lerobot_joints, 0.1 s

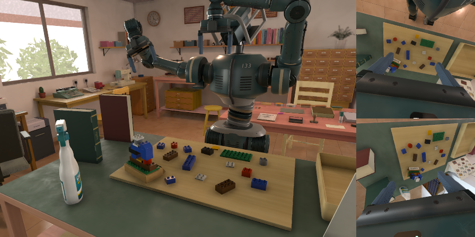R joints 29 102 10 105 -46 99 -159, 322 -370 403, 25 45 -86, -18 89 42, 110. L joints 149 7 -97 83 -31 98 -103, 286 -38 456, 0 0 -100, 0 100 0, 110. Torso joints 489. Base. Camera 1236 281 474, -85 -44 -29, -46 89 -3
{"right_j1.pos": 28.8, "right_j2.pos": 102.1, "right_j3.pos": 10.1, "right_j4.pos": 104.8, "right_j5.pos": -45.9, "right_j6.pos": 98.9, "right_j7.pos": -159.3, "right_grip.pos": 100, "left_j1.pos": 149.5, "left_j2.pos": 6.9, "left_j3.pos": -96.8, "left_j4.pos": 83.0, "left_j5.pos": -31.4, "left_j6.pos": 98.4, "left_j7.pos": -103.1, "left_grip.pos": 100, "t1.pos": 489.4, "forward.pos": 0.0, "left.pos": 0.0, "turn_left.pos": 0.0}

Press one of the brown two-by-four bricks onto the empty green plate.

{"right_j1.pos": 34.6, "right_j2.pos": 93.5, "right_j3.pos": 7.0, "right_j4.pos": 107.8, "right_j5.pos": -47.6, "right_j6.pos": 96.6, "right_j7.pos": -159.0, "right_grip.pos": 100, "left_j1.pos": 149.4, "left_j2.pos": 7.0, "left_j3.pos": -96.8, "left_j4.pos": 83.1, "left_j5.pos": -31.5, "left_j6.pos": 98.3, "left_j7.pos": -103.0, "left_grip.pos": 100, "t1.pos": 490.0, "forward.pos": 0.0, "left.pos": 0.0, "turn_left.pos": 0.0}
